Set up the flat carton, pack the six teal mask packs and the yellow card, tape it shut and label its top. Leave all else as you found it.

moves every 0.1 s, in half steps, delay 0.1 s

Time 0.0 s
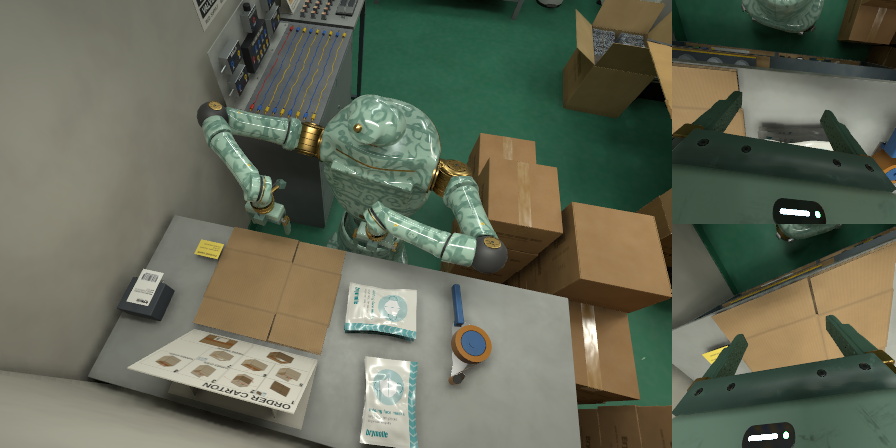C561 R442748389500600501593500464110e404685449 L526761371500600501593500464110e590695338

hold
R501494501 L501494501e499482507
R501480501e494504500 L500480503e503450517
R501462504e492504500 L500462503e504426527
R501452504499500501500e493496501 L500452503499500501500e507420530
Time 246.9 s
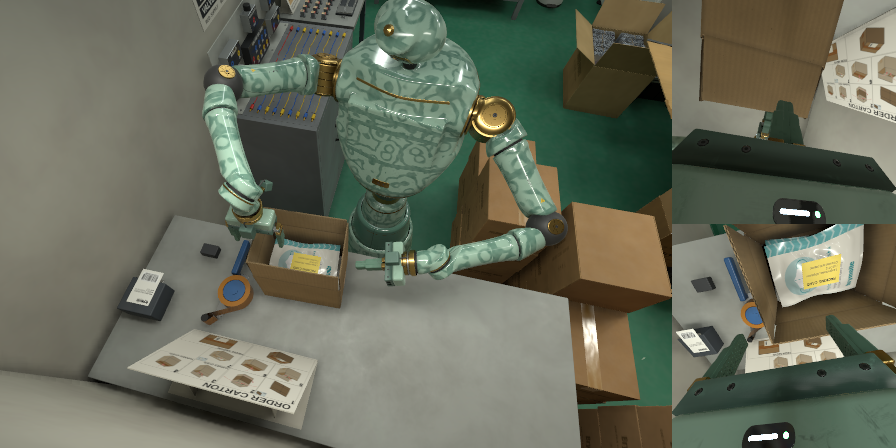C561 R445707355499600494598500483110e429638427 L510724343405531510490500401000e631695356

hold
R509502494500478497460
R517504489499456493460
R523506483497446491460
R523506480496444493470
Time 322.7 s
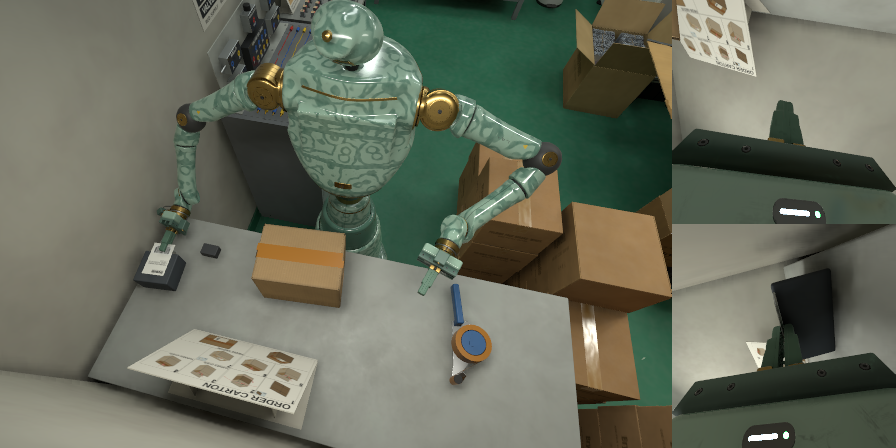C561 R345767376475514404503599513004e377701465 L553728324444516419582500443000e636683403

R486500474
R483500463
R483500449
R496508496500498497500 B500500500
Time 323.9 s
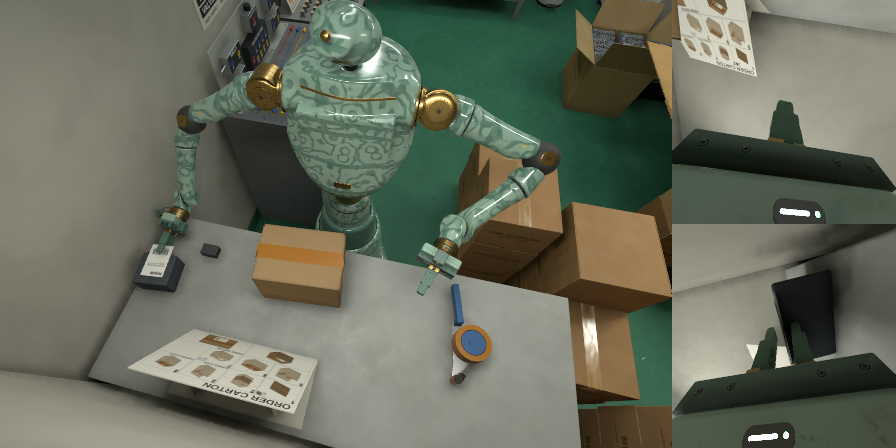C561 R344767374474513404502599513024e377702464 L552728324444516419583500443000e635683403

R493492507501486499540
R493492507500486500540
R494492506499484501540
R494492506499484501540
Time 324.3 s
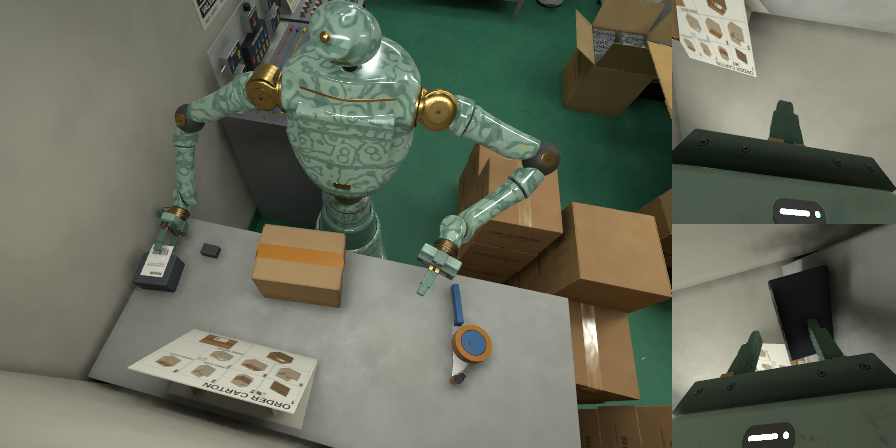C561 R345767375476515404505599514064e377700465 L552728323444517419583500444000e636683403

R491494506
hold
R491494506
R490492496
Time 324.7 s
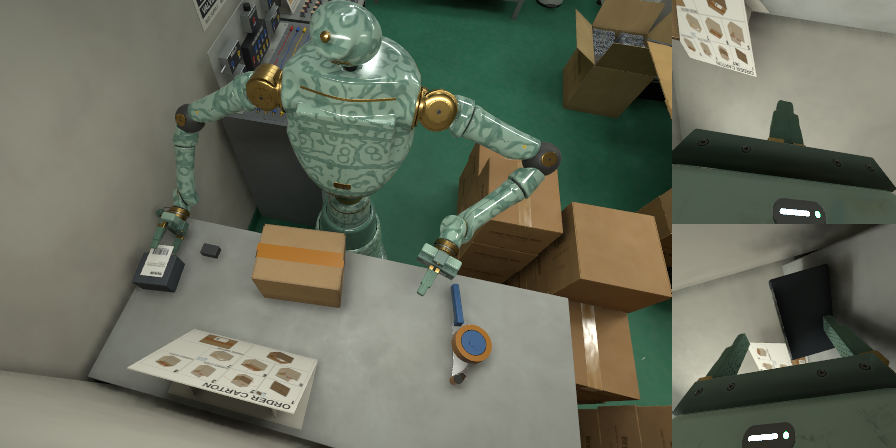C561 R345767375476515404505599514104e377700465 L552728323444516419583500444000e635683403

R486490486
R487488479
R487486473
R489488472
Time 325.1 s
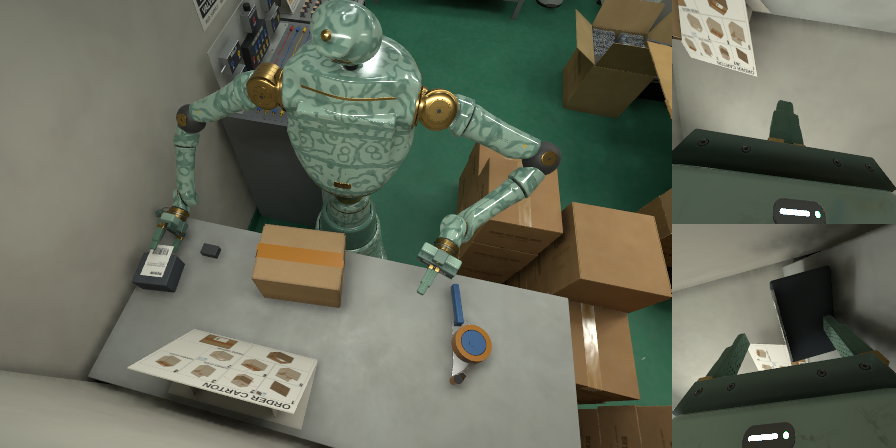C561 R344767373475515404505599514104e377701464 L552727324444516419582500443000e635683403

R488488467
R486488457
R485488448
R486488449
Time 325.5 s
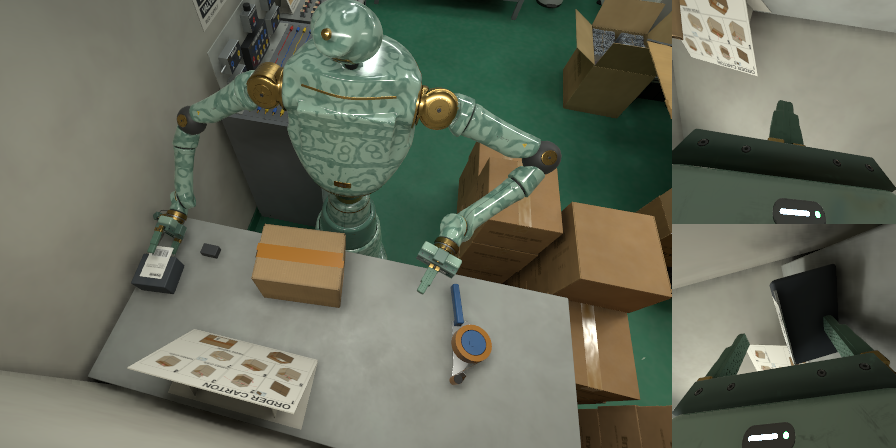C561 R344766369477517404504599517105e378702462 L552727325444516419582500443000e635683403

R490488459
R493488473
R494490483
hold
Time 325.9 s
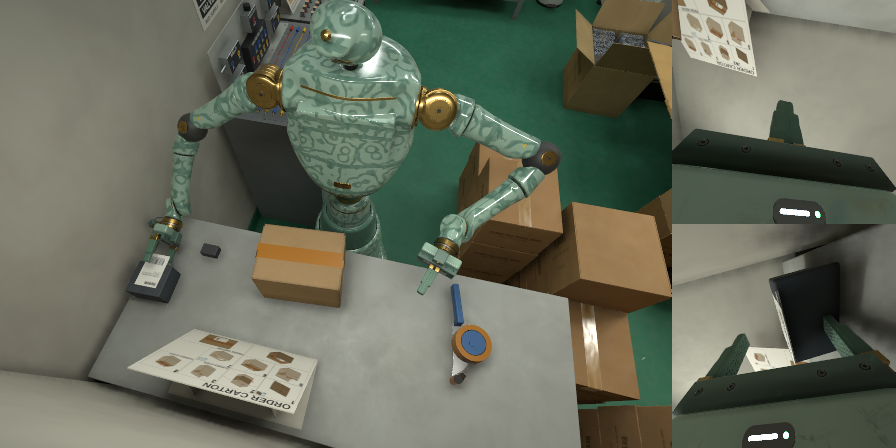C561 R343766363478517404504599516105e379704458 L552727324444516419583500444000e635683403

hold
R492490474
R490490462
R488490450
R486492449
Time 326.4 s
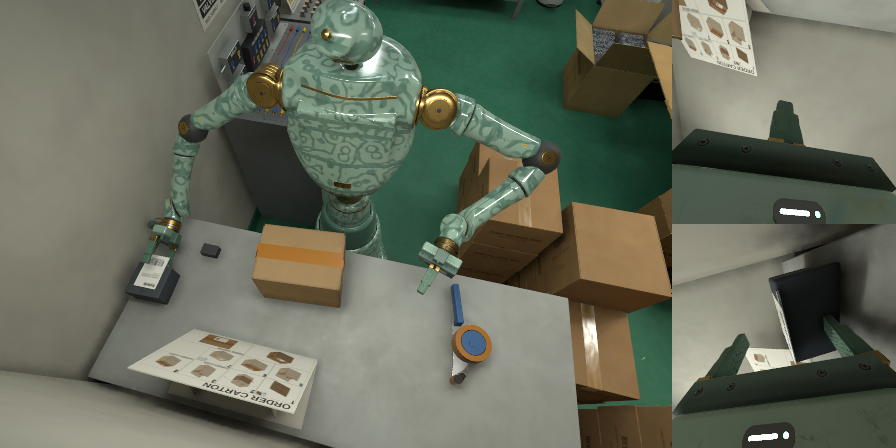C561 R342766359478517404504598517105e380706454 L552727324444516419582500443000e635683403

R492492452
R493492453
R493492453
R498492460
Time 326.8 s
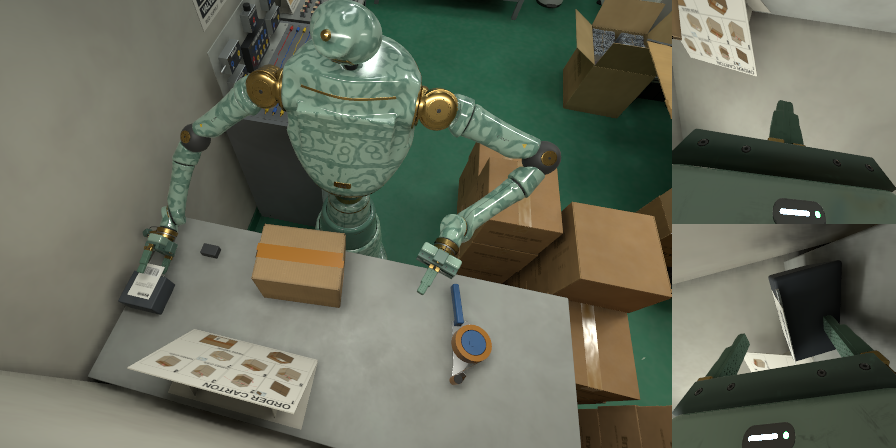C561 R340766351478517404504599516104e382709446 L552727324444516419582500443000e635683403

R503496480
R510498504
R514502526
R515508538497494500460
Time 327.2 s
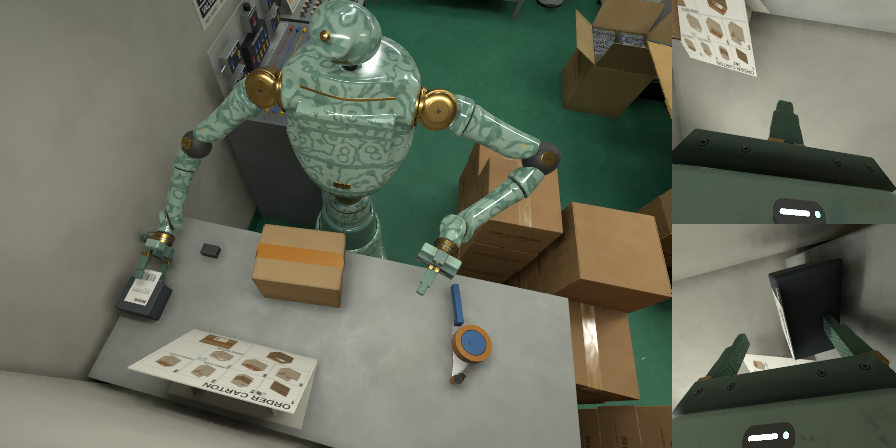C561 R340766349481516403503599515104e382709446 L552728324444516419583500444000e635683403

R510506530497496500460
R506504514497498500460
R501502501499500499462
hold
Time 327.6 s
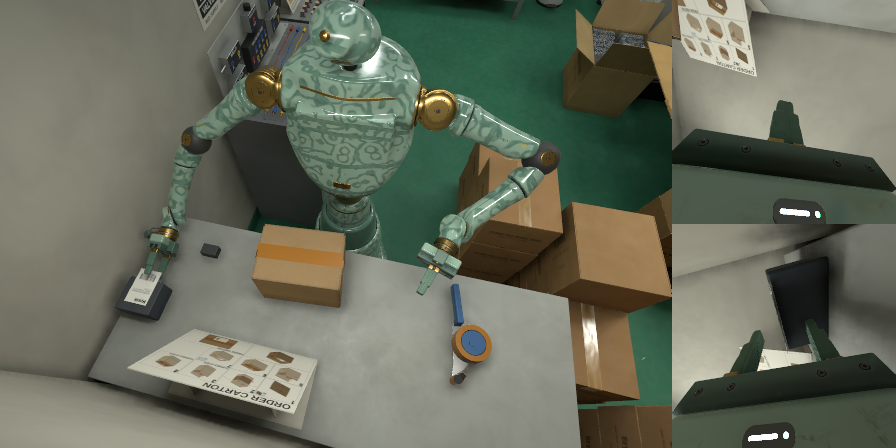C561 R342767354482514403503599514059e382709449 L552727324444516419583500444000e635683403

R501498501500498500500
hold
hold
R500500500
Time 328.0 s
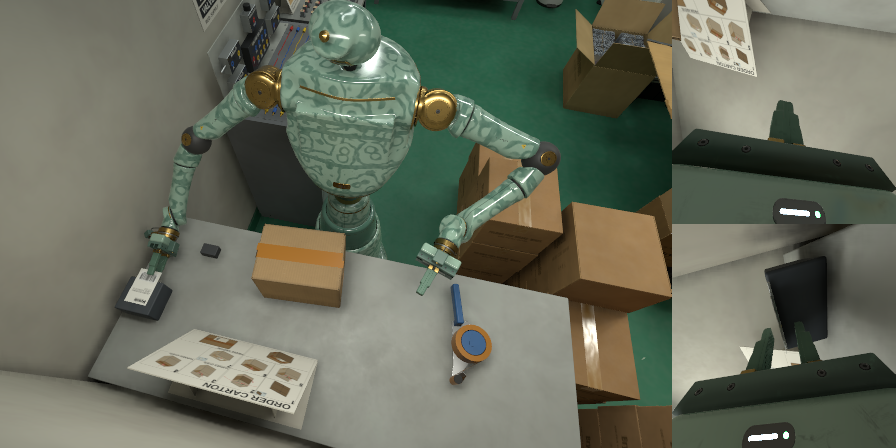C561 R342767354482514403503599514030e382709449 L552728324444516419582500443000e635683403

hold
R500500500
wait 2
R494498503
R490498504
R489498503500498500470
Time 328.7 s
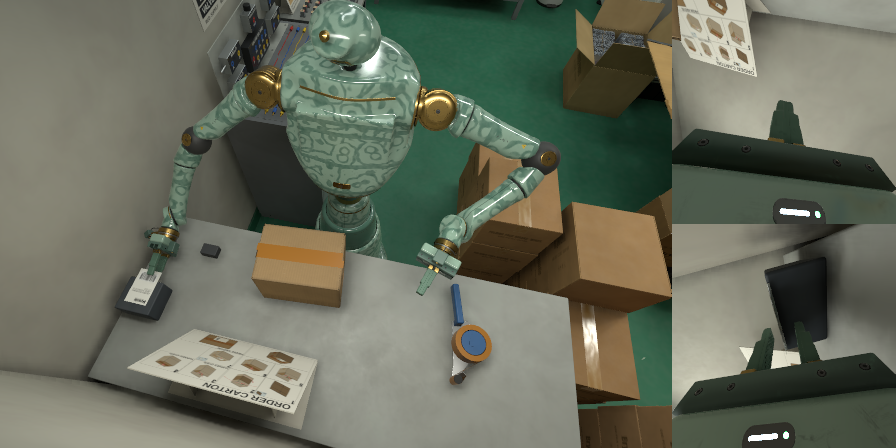C561 R342768354482515403503599514030e383709448 L552728324444516419583500444000e635683403

R491498503
hold
hold
hold
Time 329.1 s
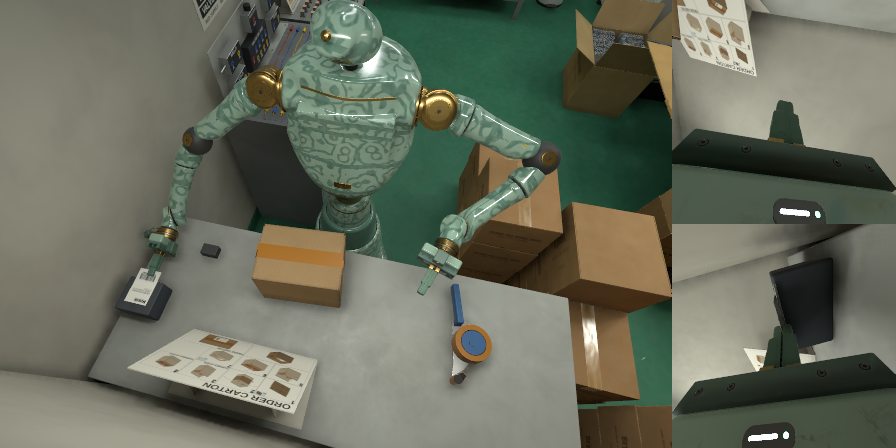C561 R341766353480512403503599512000e383709448 L553727324444516419583500444000e635683403

hold
hold
R496508510
R497504511
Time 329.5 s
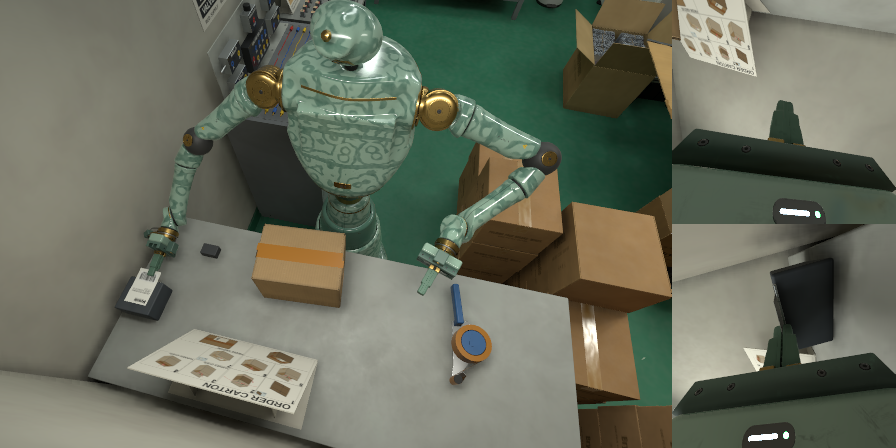C561 R341766353480512403503599512000e383710448 L552728324444516419583500443000e635683403

R497492517
R498480524
R498476524
R496484518
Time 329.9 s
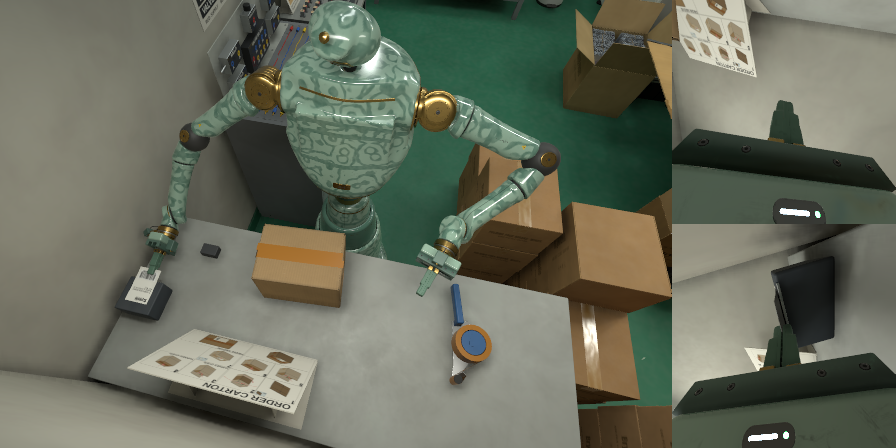C561 R341764355480513403505599512000e381707452 L552728323444517419582500443000e635683403

hold
hold
R491478528506494506500e479462524
R494456551504494507500e466436545
